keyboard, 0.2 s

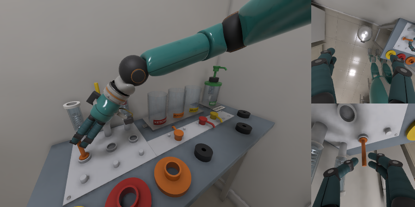R -206 205 235, -66 74 -12, 18 0 -98, 23, tips 0 -20 146, 12 20 146, -12 20 147. L -474 -76 -24, 0 100 0, 71 0 70, 126, tips 0 75 145, 12 -74 147, -12 -74 147. Base. Head -45 24. Camera 293, 0 41 91, 100 0 0

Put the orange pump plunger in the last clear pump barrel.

R> a8 f14 s1 x5 thumb 0 0 1
